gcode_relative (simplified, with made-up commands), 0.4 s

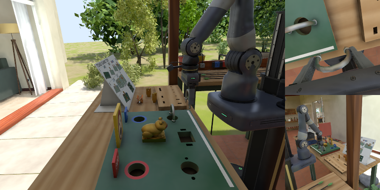R 303 0 110, 0 -1 -100, -14 -99 1, 81. Base. Camera 599 677 393, -12 -93 -34, -99 14 -5

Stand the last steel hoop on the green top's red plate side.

G91 G1 X26.9 Y90.6 Z4.6 A0.0 B0.0 C0.0 S71.6
